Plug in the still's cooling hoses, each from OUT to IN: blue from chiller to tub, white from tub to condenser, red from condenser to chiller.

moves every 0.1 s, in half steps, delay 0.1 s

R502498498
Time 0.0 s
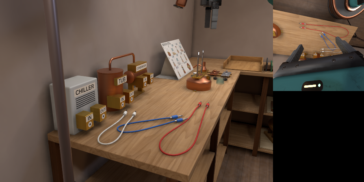C517 R575510502500600500493500400110

E499510
E497535
E495569
E492599
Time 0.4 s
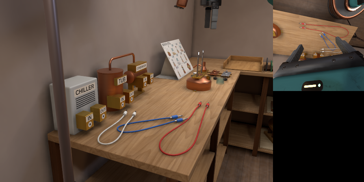C517 R575510502500600500493500400110

E491616
E491615
E493595
E495562
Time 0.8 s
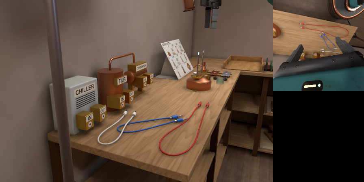C517 R574510502500600500493500400110

hold
hold
hold
hold
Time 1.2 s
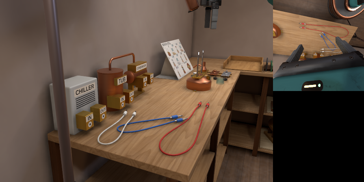C517 R574510502500600500493500400110

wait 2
R488508497500506504460
R472524498500514506460
R444546498503526512460
R424564500504534516460
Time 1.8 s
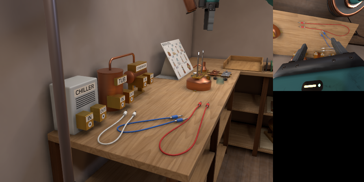C517 R571513502498600500488500401071

R409576501505540519468
R402582502506544521500
R401584502508546523500
R401582503510546522500
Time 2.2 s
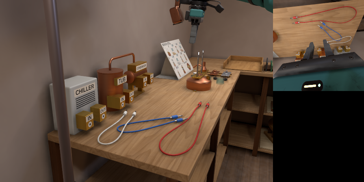C517 R555527503488599505464500407032

R403582503513544520500
R403582505513544520500
R403582505514544519500
R404582506515544518500
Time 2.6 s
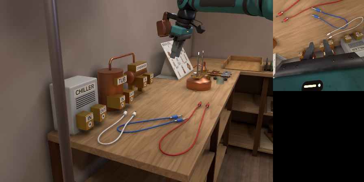C517 R537542504479596516440500420032

R404582506517544515500
R405582504516546515500
R405580504519546515500
R407580507520544514500
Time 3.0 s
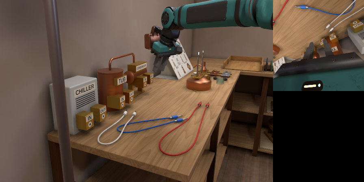C517 R520557506477592531420500440032

R408580506521544512500
R407582507522544511500
R408580505522544509500
R409580505521544507500
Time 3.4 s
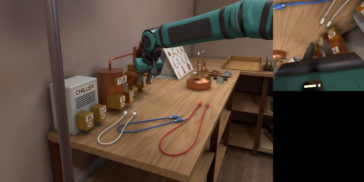C517 R504572507482586548407501464032

R412576504521542507500
R418572505519540505500
R436556502516532503500
R458538500512522502500
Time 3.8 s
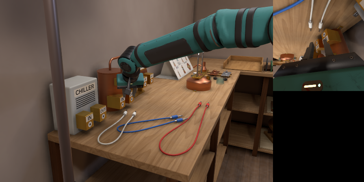C517 R488586508494579561401501489032

R480518500
R492506500504506502500
hold
hold
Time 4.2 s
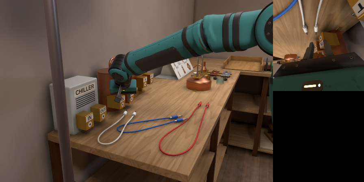C517 R484590509498576565400500497032

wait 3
R504494496
hold
R504494496
hold
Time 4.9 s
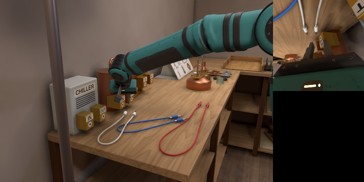C517 R484589508498576565400500497032

hold
R504510496
R506528494498502500500
R508556492498506500500
R508574492500508500500
